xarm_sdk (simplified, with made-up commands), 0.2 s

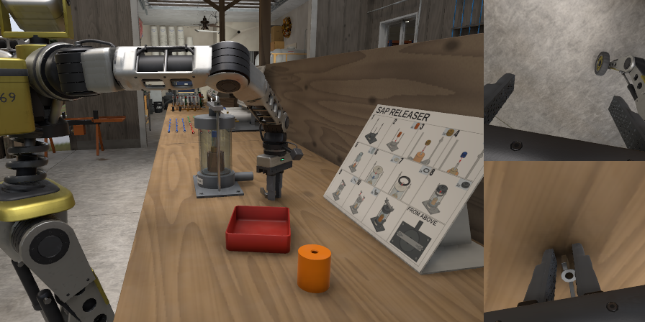R 498 -360 14, 0 0 -100, -99 -10 0, 20. L 160 553 252, 0 0 -100, 0 -100 0, 110. Base. Camera -244 -986 342, 68 70 -23, 71 -70 -1
right.set_servo_cartesian([497.7, -359.5, 14.1, 179.9, 0.0, -84.2])
right.set_gripper_position(154)
left.set_servo_cartesian([160.2, 553.4, 251.7, -180.0, 0.0, 0.0])
left.set_gripper_position(850)
base.move(0.0, 0.0, 0.0)

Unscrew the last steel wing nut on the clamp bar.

right.set_servo_cartesian([497.7, -359.6, 19.6, 179.9, -0.1, -84.2])
base.move(-0.2, 0.0, 0.0)
